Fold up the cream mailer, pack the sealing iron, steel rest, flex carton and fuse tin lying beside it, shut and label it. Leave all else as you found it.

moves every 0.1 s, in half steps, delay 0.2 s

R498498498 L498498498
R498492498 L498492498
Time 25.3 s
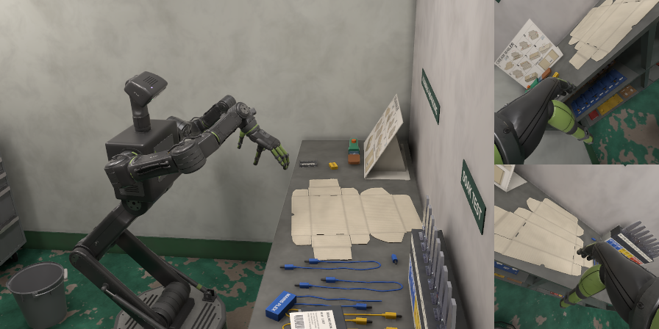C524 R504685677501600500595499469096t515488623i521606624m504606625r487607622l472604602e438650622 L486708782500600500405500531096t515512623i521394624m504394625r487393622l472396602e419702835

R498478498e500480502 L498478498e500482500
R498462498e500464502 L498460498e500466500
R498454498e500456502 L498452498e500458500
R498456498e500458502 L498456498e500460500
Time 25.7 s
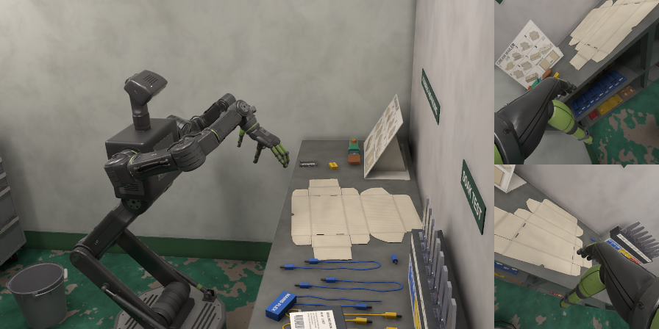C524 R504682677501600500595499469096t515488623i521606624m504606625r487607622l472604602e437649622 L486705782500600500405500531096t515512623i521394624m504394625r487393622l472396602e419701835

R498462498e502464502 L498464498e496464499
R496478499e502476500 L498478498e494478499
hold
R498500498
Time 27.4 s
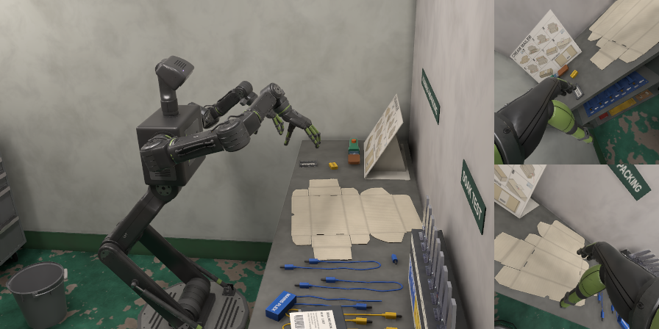C524 R535674694500600500598500478096t515488623i521606624m504606625r487607622l472604602e475638634 L506697797500600500402500522096t515512623i521394624m504394625r487393622l472396602e433691843

hold
hold
hold
hold
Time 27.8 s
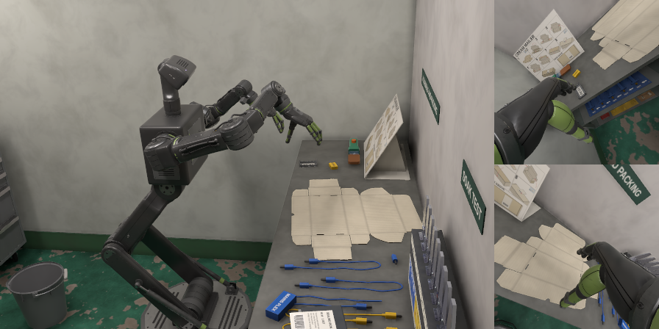C524 R536672696501600500598499480096t515488623i521606624m504606625r487607622l472604602e477638634 L506696799501600500402501521096t515512623i521394624m504394625r487393622l472396602e434691844

hold
hold
hold
hold
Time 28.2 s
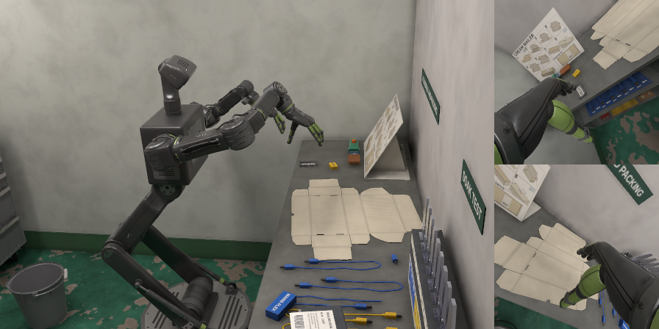C524 R538673697500600500598500480096t515488623i521606624m504606625r487607622l472604602e477638635 L508697799500600500402500520096t515512623i521394624m504394625r487393622l472396602e435690844

hold
Lr500503501
Li501500500m501500500r500525500l501510505
Li502500500m502500500r501555484l504540505
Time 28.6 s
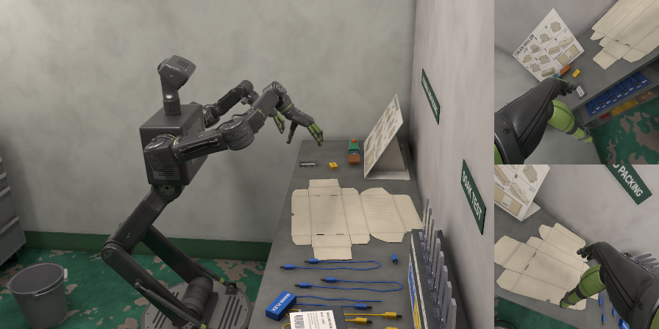C524 R537673696501600500598499480096t515488623i521606624m504606625r487607622l472604602e477638635 L507696799500600500402500520096t515512623i521394624m504394625r487393622l472396602e435690844

Lr502559458l507562484
Li502500500r502539446l506552457
Ll503525456
Lr501502484l500503475
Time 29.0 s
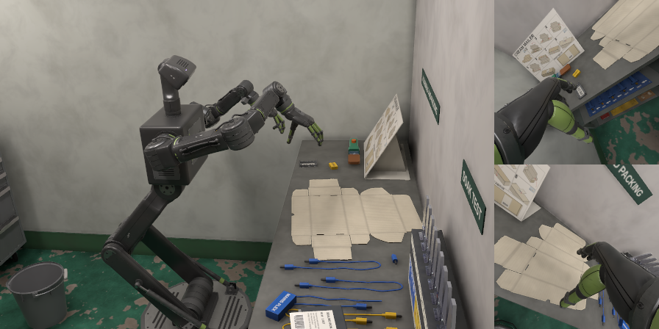C524 R537673696501600500598500480096t515488623i521606624m504606625r487607622l472604602e477638635 L507697799500600500402500520096t515512623i523395624m506394625r488447606l476437607e435690844

Lr501500496l500500493
Ll501500498
Rr500498500 Ll501500498
Ri501500500m501500500r500475500l501490505
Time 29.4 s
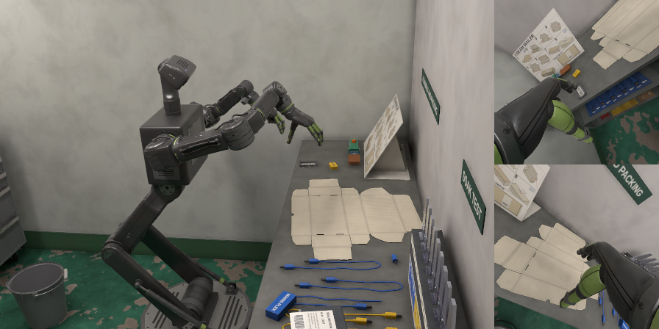C524 R537673696501600500598500480096t515488623i521606624m504606625r487607622l472604602e477638635 L507697799500600500402500520096t515512623i524395624m506394625r490460567l478462563e435690844

Ri502500500m502500500r501445484l504460505 Ll500500498
Rr502441459l507438484
Ri502500500r502461446l506448457
Rr502487462l503475456 Ll500499499
Rl500497475
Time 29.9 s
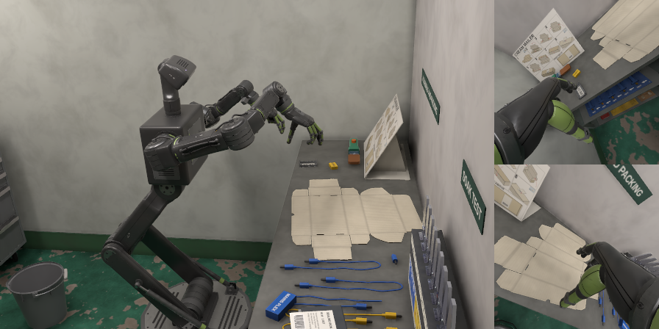C524 R537673696501600500598500480096t515488623i523605624m506606625r488553606l476563607e477638635 L507697799500600500402500520096t515512623i524395624m506394625r491460567l479461561e435690844

Rr500500495l500500493
Rr500500498l501500498
Rl501500498 L500498500
Rl501500498 L504502502498498500500
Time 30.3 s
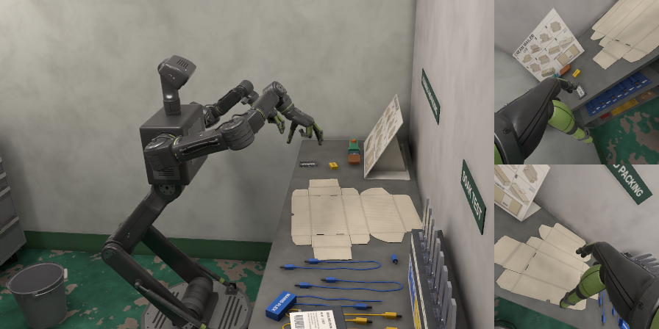C524 R537673696501600500598500480096t515488623i524605624m506606625r490540567l478539563e477638635 L507697799500600500402500520096t515512623i524395624m506394625r491460567l479461560e435690844

Rl500500498 L512506505494496501500e503516494
L519512508492494501500e509526489
L527516510490492501500e511530487
Rl500501499 L533522509488490501500e515534483
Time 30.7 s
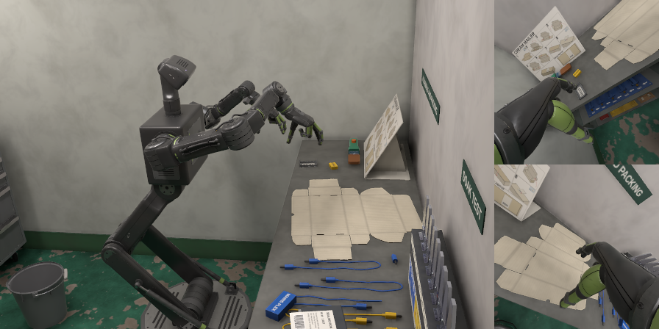C524 R537673696501600500598499480096t515488623i524605624m506606625r490540566l479538561e477638635 L510698800500600497402501518096t515512623i524395624m506394625r491460567l479461560e435692844

L539528507486490503500e522540478
L547536504484492503500e528544474
L552542498484492505500e534542471
R498498498 L557548487486494505500e541542466
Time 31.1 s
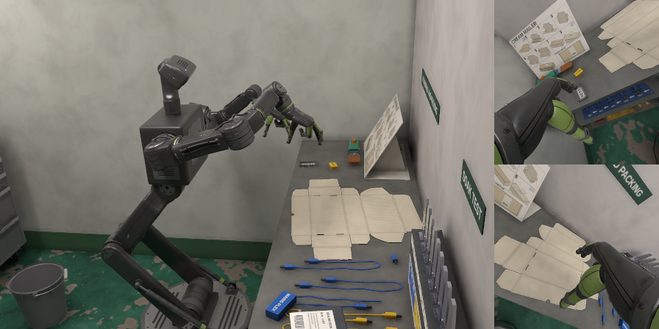C524 R537673696501600500598499480096t515488623i524605624m506606625r490540566l479539560e477638635 L518704802498599487401500511096t515512623i524395624m506394625r491460567l479461560e439699840

L560552475486496505500e549542460
L565554462489498507500e554538455
L568552450493502507500e562530453
L569548440497506506500e568524448
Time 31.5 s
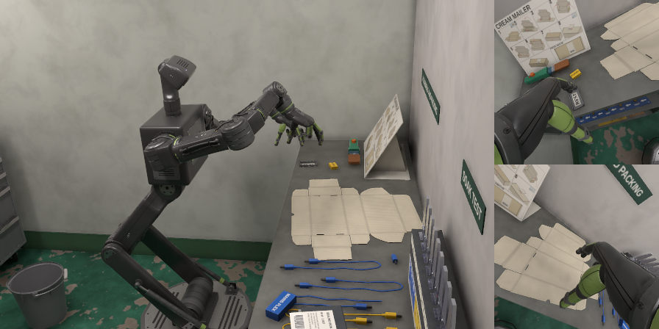C524 R538673696501600500598499480096t515488623i524605624m506606625r490540566l479539560e477638635 L531715798493597476400495508096t515512623i524395624m506394625r491460567l479461560e448708833

L568544428501508506500e572518446
L565536420502510504500
L561528418506512503500
L557520419512512501500
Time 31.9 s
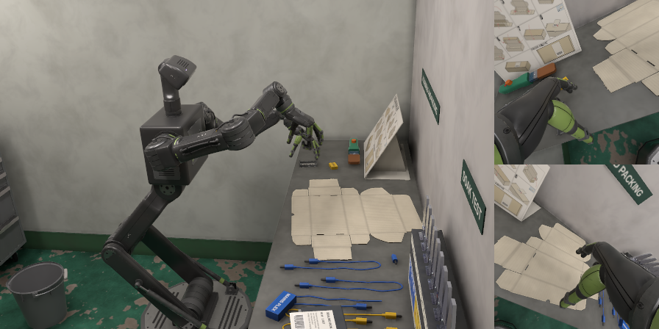C524 R538673696501600500598499480096t515488623i524605624m506606625r490540566l479539560e477638635 L545725786487596474401490512096t515512623i524395624m506394625r491460567l479461560e463713822

L551512421514512499500e564484448
L548504426516512497500e558476455
L543496436518512494500e553472457
L535492445516510495500e547474460
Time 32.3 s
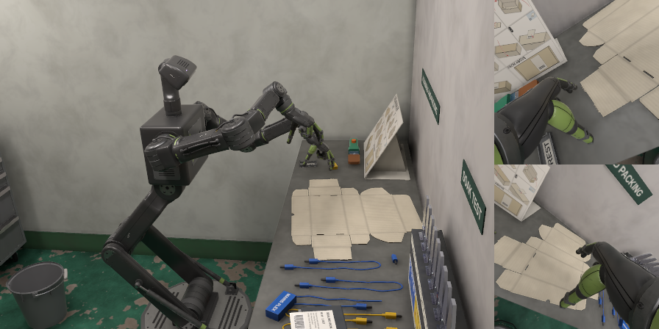C524 R538673696501600500598499480096t515488623i524605624m506606625r490540566l479539560e477638635 L560731767482597485403486522096t515512623i524395624m506394625r491460567l479461560e479711809

L530490453516508495500e539476465
L525490464514508495500e531478469
L518488472512506495500e524480476
L511490483508504495500e517486485
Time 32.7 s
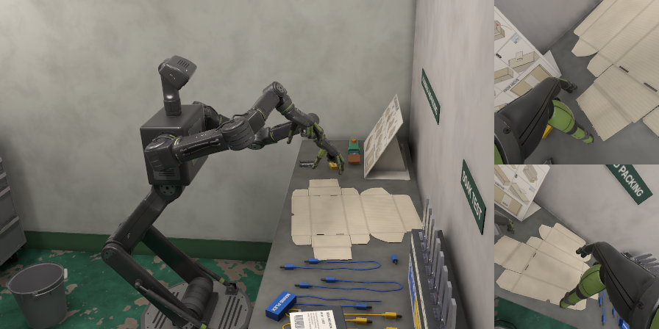C524 R538673696501600500598500480096t515488623i524605624m506606625r490540566l479539560e477638635 L567730757484599497405485527096t515512623i524395624m506394625r491460567l479461560e489706800

L505492490504502498500e509492491
hold
hold
hold
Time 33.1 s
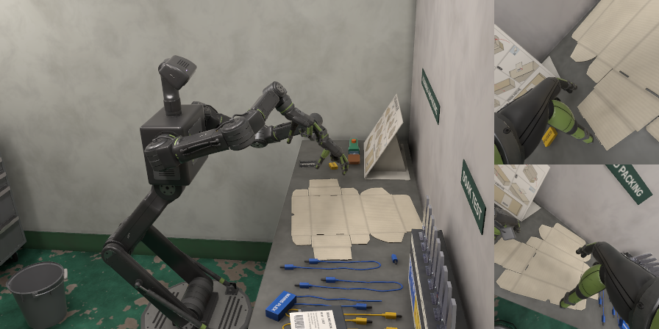C524 R538673696501600500598499480096t515488623i524605624m506606625r490540566l479539560e477638635 L571729753486599504405486529096t515512623i524395624m506394625r491460567l479461560e493702797

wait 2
L496496498
L496494498
hold
L498496498
hold
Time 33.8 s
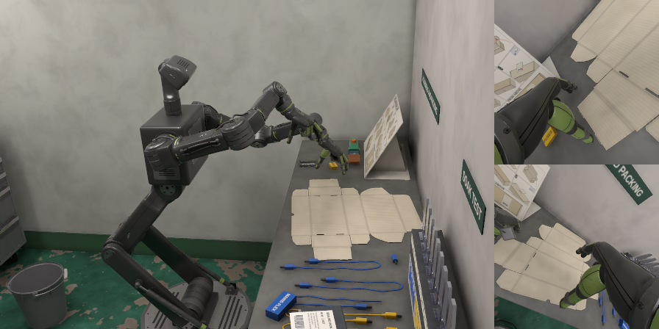C524 R538673696501600500598500480096t515488623i524605624m506606625r490540566l479539560e477638635 L570728753487599504405486529096t515512623i524395624m506394625r491460567l479461560e493702797

hold
R496500500502500500500
R497504506508500503500
R497508514516502505500
R498514522525504508500e502510496
R497518532533506511500e504514498
R495518541541508515500e506524496
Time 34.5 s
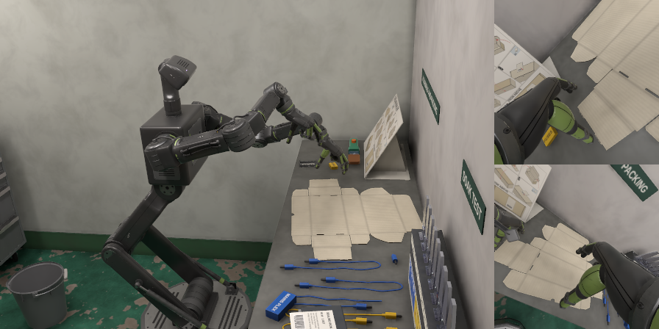C524 R537674699499600507598503479096t515488623i524605624m506606625r490540566l479539560e478640634 L570728753487599504405486529096t515512623i524395624m506394625r491460567l479461560e493702797

R496516547550510518500e505530492
R498512552558514521500e503532488
R499504556566518526500e505540490
R501494556573524532500e503548486
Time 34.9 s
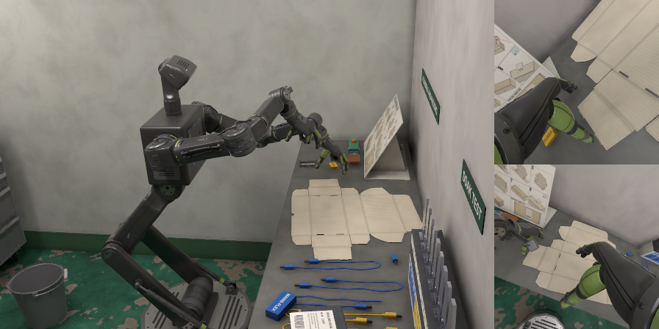C524 R537678709489592537595520477096t515488623i524605624m506606625r490540566l479539560e479644633 L570728753487599504405486529096t515512623i524395624m506394625r491460567l479461560e493702797

R508484551577530536500e503548488
R520472542584536541500e499550484
R532460527590540548500e499554486
R549456508593544554500e497558486
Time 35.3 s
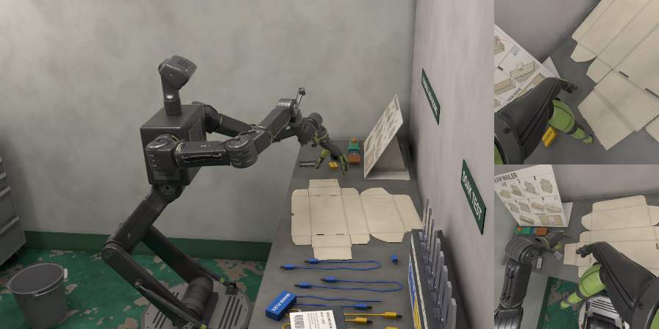C524 R538677723482556581582554482096t515488623i524605624m506606625r490540566l479539560e479653630 L570728753487599504405486529096t515512623i524395624m506394625r491460567l479461560e493702797

R567454482595550560500e493558485
R582460453600554566500e491560485
R596476422602558570500e487566485
R605498389604560571500e483566485
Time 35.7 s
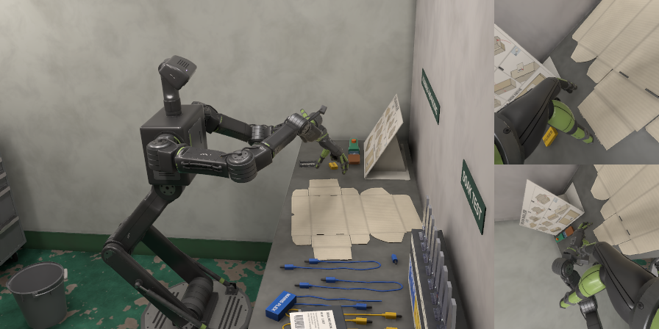C524 R550665726506485599550586510096t515488623i524605624m506606625r490540566l479539560e478665627 L571728753487599504405486529096t515512623i524395624m506394625r491460567l479461560e493702797

R606530358607564573500
R602566333607566575500
R585602316607570573500
R560628308606572569500
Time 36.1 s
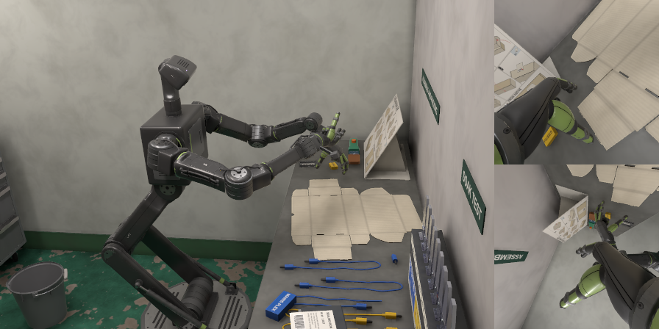C524 R575663701566441548521575563096t515488623i524605624m506606625r490540566l479539560e475678623 L570728753487599504405486529096t515512623i524395624m506394625r491460567l479461560e493702797

R534638310608574565500
R510622333609574557500
R495582370608568545500
R489536419603558533500
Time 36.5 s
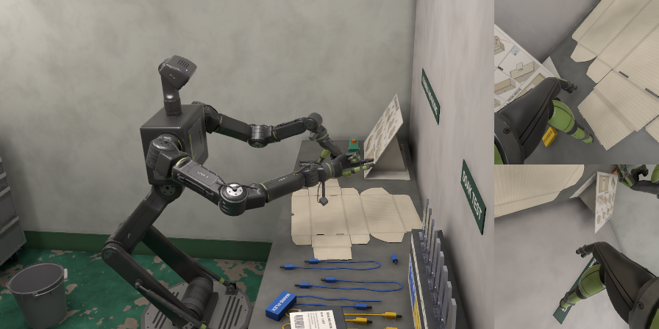C524 R590691656592482465538520590096t515488623i524605624m506606625r490540566l479539560e469691621 L570728753487599504405486529096t515512623i524395624m506394625r491460567l479461560e493702797

R490500459597546526500
R491480487590538524500
R486476499584532525500
R480486498574526526500
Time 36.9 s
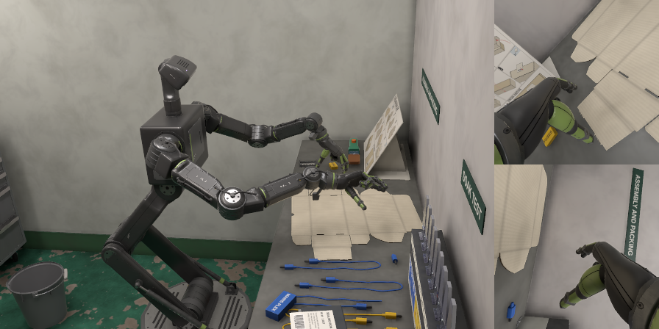C524 R588705634565548441575473560096t515488623i524605624m506606625r490540566l479539560e468694622 L570728753487599504405486529096t515512623i524395624m506394625r491460567l479461560e493702797

R473508484561522533500
R463530463548520540500
R451552442536516545500e502494498
R440564431526510546500e497500494
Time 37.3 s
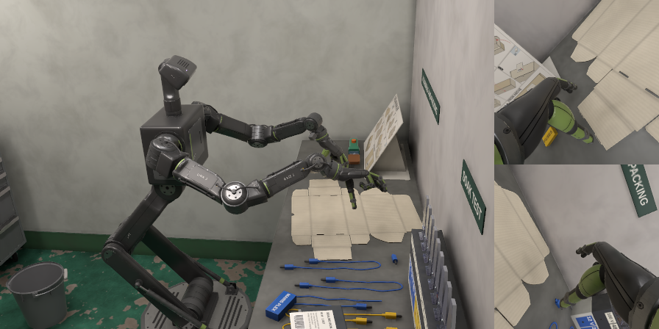C524 R583706633540586468591466523096t515488623i524605624m506606625r490540566l479539560e471690624 L570728753487599504405486529096t515512623i524395624m506394625r491460567l479461560e493702797

R438564437520504542500e495496490
R441554447515500535500e495496488
R448542460515498529500e497498494
R457532470512498523500
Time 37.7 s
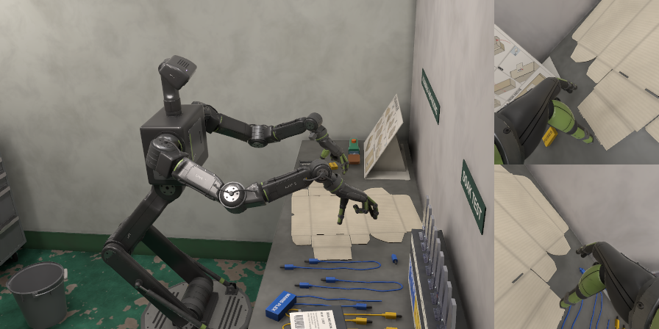C524 R570720621506599487599495510096t515488623i524605624m506606625r490540566l479539560e470689622 L570728753487599504405486529096t515512623i524395624m506394625r491460567l479461560e493702797

R468520481509498515500
R477510490505498510500
R488504495
R496500498
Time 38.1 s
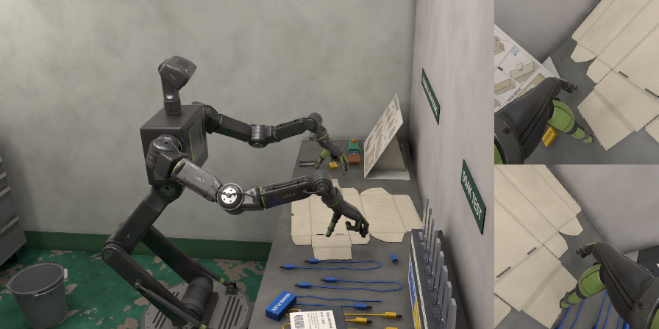C524 R561727614489599496599511511096t515488623i524605624m506606625r490540566l479539560e469689620 L570728753487599504405486529096t515512623i524395624m506394625r491460567l479461560e493702797

hold
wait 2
R496496500
R494494503
hold
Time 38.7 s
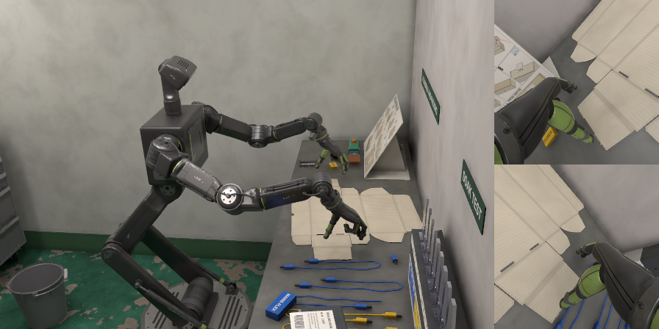C524 R559729613486599498598514512096t515488623i524605624m506606625r490540566l479539560e469689620 L570728753487599504405486529096t515512623i524395624m506394625r491460567l479461560e493702797

hold
hold
R494536480502500500500 L496528496
R489568467 L493556493
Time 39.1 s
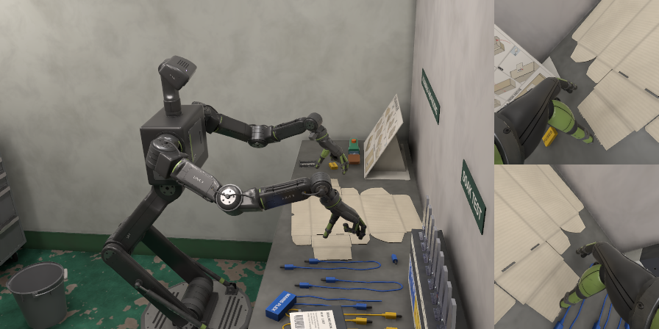C524 R558728614486599498598514512096t515488623i524605624m506606625r490540566l479539560e468689619 L570728753487599504405486529096t515512623i524395624m506394625r491460567l479461560e493702797

R490558475 L494548495
R493528493 L496524498
R496514502500500500500 L494514501
R494512503 L494512501
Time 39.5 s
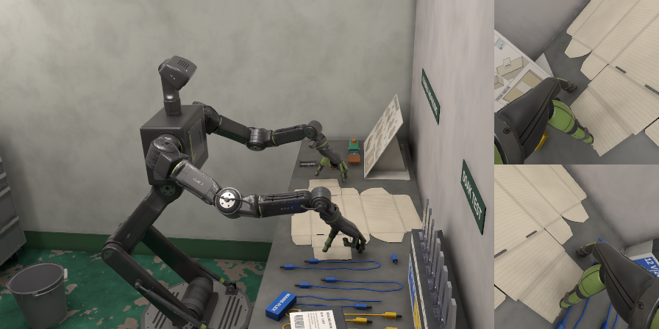C524 R557739609486599499598514512096t515488623i524605624m506606625r490540566l479539560e467692619 L570737752486599504405486529096t515512623i524395624m506394625r491460567l479461560e491706797

L498508502
hold
R496510500m502500501 L498506500502500502500
hold
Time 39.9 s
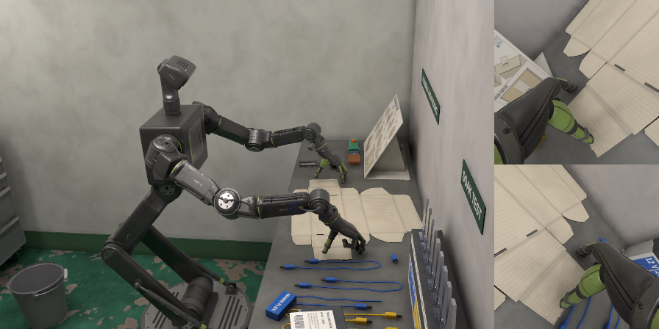C524 R557740609488599499598512512096t515488623i524605624m505607625r490540566l479539560e467693619 L569739752488599504405487529096t515512623i524395624m506394625r491460567l479461560e490707797

Rm501500501 B499500500
Rm501500501 B490500500
B476500500
L490504503m501501501 B465500500
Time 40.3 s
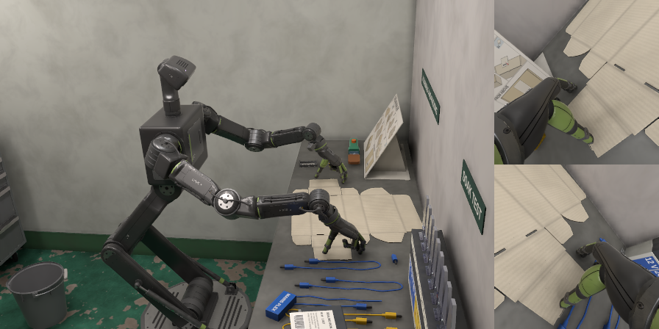C524 R557740609488599499599512512096t515488623i524605624m506606625r490540566l479539560e466693619 L569739752488599504405487529096t515512623i524395624m506394625r491460567l479461560e490707797

Rm502493502 Lm501506502 B465500500
Rm502490503 Lm501507502 B475500500
Rm501492502
hold
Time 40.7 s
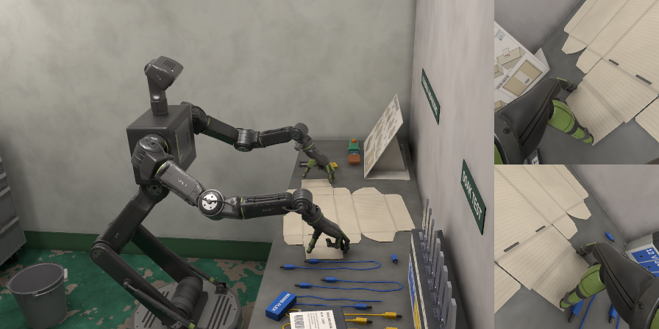C524 R542740612488599498599512512096t515488623i524606624m507610625r490540566l479539560e453694621 L554739755488599504405488529096t515512623i524394624m507392625r491460567l479461560e477707800

Rm500494501 Lm500503501
Li500499500
Rm499505500 Lm499494500
Rm498507500 Lm499491500
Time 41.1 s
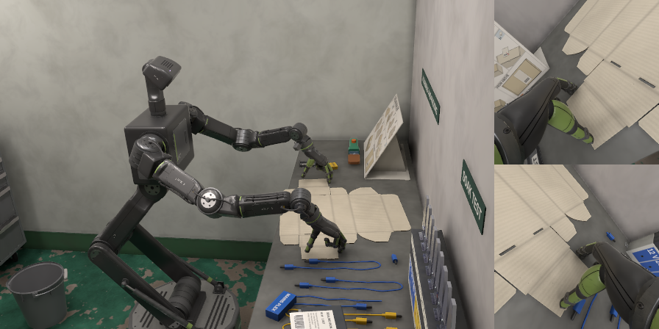C524 R543740612488599499598512513096t515488623i524605624m508598626r490540566l479539560e452693623 L555739755488599504405487529096t515512623i524395624m507401626r491460567l479461560e476707800

Rm498508500 Lm499491499
Rm498508500 Lm499491499
Rm497509500 Lm500491499
Rm497510500 Lm500492499
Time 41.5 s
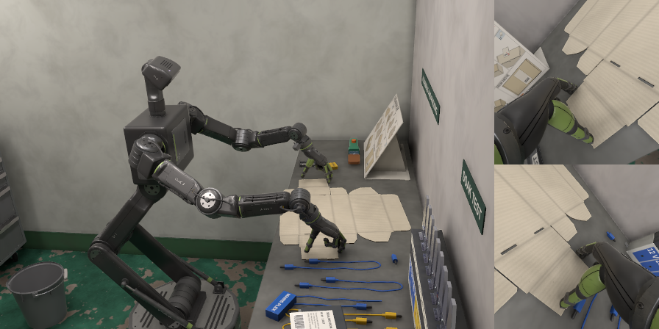C524 R542740612488599499598512513096t515488623i524605624m508600626r490540566l479539560e452693623 L555739755488599504405487529096t515512623i524395625m506397626r491460567l479461560e476707800

R494500501500500500500m498510500 L496500500500500500500
R478502506500502500500m498509499 L488500503500502500500m500494500
R463502509500504502500m499505499 L481498508500504502500m500497500
R453500512500504504500m501501500 L475498510500504502500
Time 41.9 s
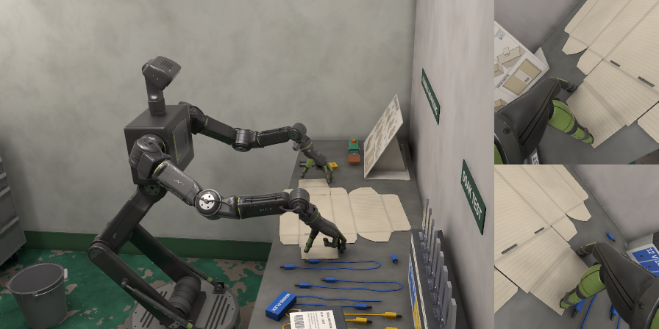C524 R541740612489599499599511513096t515488623i524605624m505609626r490540566l479539560e451694622 L554739755489599504405488529096t515512623i524395625m506390625r491460567l479461560e475707800

R453500512500504504500m501497500 L473500510500504502500m501502500
R453500514500504504500m502495501 L475500510500504502500m501504500
R455502512500504504500m502493501 L477500510500504502500m501505501
R455502512500504504500m502493501 L477500510500504502500m500506501
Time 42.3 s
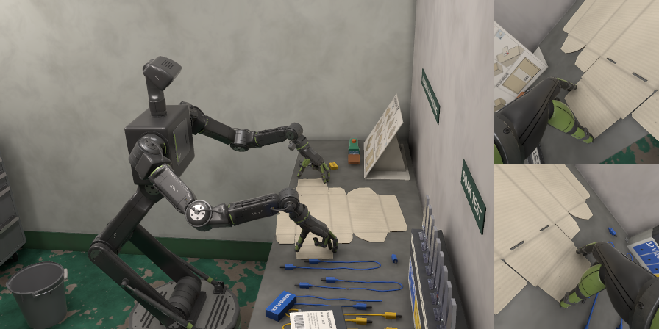C524 R533740615489599499599511509096t515488623i524606624m504614624r490540566l479539560e442701616 L550739757488599504406488532096t515512623i524394624m506387624r491460567l479461560e472708804

R455502512500504504500m502492501 L477500510500504502500m500506501
R455502510500504504500m502491502 L477500510500504502500m500506501
R455504510500504504500i499500500m501491502 L477500508500504502500m500506501
R455504512500504504500m501491502 L477500510500504502500m500507501
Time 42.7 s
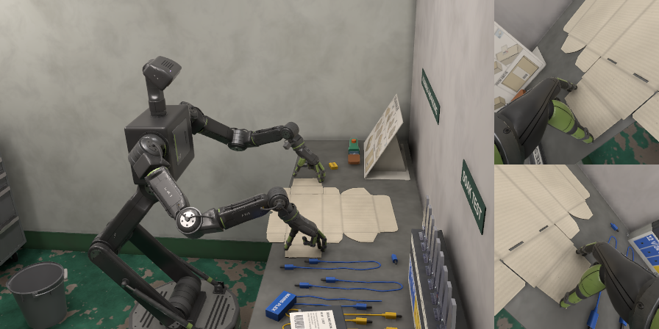C524 R524740617488599499599512506096t515488623i524605624m506611624r490540566l479539560e434705612 L545739759488599505407487535096t515512623i524395624m506390625r491460567l479461560e470709808

R453504512500504504500m501491502 L477500510500504502500
R453506512500504504500m501490502 L477502510502504502500m500507501
R453506510501504506500 L479502510502504502500i499499499
R453506510501506506500m500489502 L477502510500504502500i499498499m500507502
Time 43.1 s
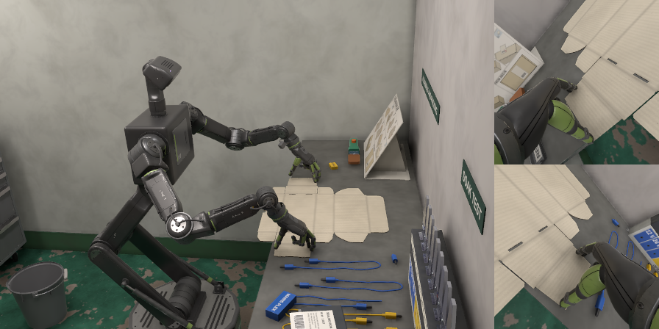C524 R516740620488599499599512503096t515488623i524605625m507609625r490540566l479539560e427707609 L541739761488599505408487538096t515512623i524395625m507392625r491460567l479461560e467710811

R459506510i499502499 L481502510
R474506504m500489502 L489502507m499507502
R488506501i499502499m500489502 L494502503
Ri499500500m499490502 Li500496498
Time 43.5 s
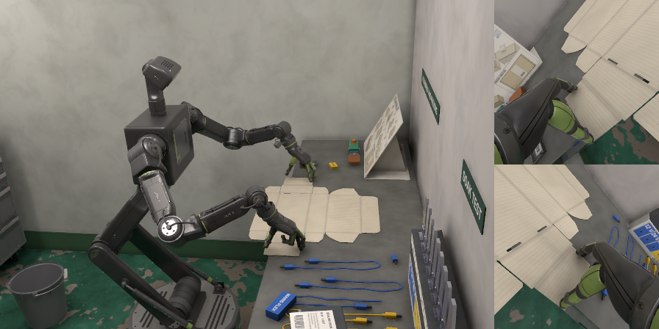C524 R508740622488599500599512501096t515488623i524605624m507607625r490540566l479539560e419709606 L537739762488599505409487540096t515512623i524396625m507393625r491460567l479461560e464710815

Li500495498
R490506501i500500501 L494502503
R484508503i501500500 L488502505
R480508504 L486502505i500495498
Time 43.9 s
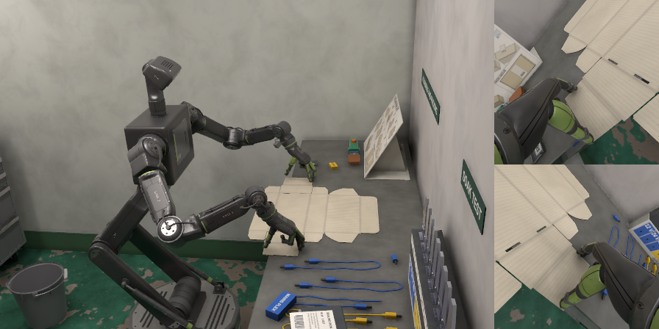C524 R508739622488599500599512501096t515488623i523606624m507606625r490540566l479539560e419709606 L537739762488599505409487540096t515512623i523396625m506393625r491460567l479461560e463710815

Rm499491502 Li500497499
Rm499492501 L494504503i501499500
Ri501504499 Lm500507501
Rm498494501
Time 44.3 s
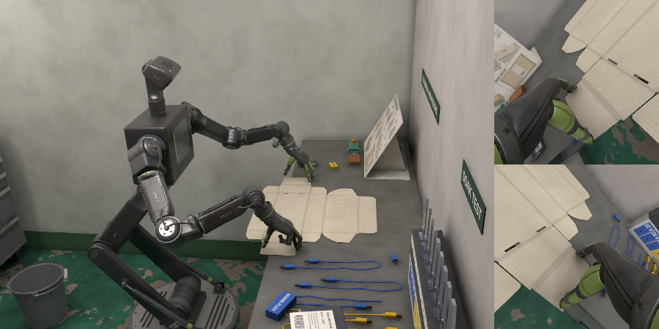C524 R506739622488599500599512501096t515488623i523603625m507604626r490540566l479539560e418709606 L535739763489599505409488540096t515512623i523394624m506393625r491460567l479461560e462710816

R490496503i501505498 L502494500499498506500
R491468507500498504500m498495501 L514468497491494511500
R494450521502494502500i500503499 L526452494483490511500
R494460547502490498500i500502499m501504499 L527462492475488514500m500497499
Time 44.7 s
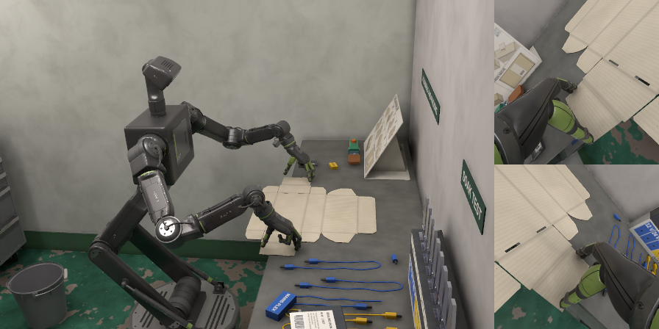C524 R505739623487599500599513501096t515488623i524605625m505601626r490540566l479539560e418709606 L536738762486599503409486539096t515512623i524394624m506398626r491460567l479461560e463710816

R492482569501484494500i500501500m501506499 L523482492471486517500m500495499
R492494575501482494500m501506499 L520490494469484517500m500495499
R492498575503482494500 L518492494469484517500m500497500
R492500575503482494500 L520494494471484517500
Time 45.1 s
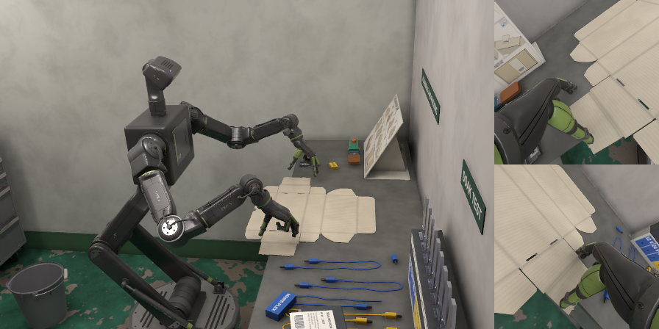C524 R505732634490599500599510510096t515488623i524606624m506604626r490540566l479539560e420708606 L541731760475595483408482534096t515512623i524394624m506396626r491460567l479461560e468708811

R492500575503480492500 L519496492471484517500m500499500
R492500573503480492500 L517496492471484517500
R492500573503482494500 L515496493471486517500
R492500573503482494500 L517496492471486517500
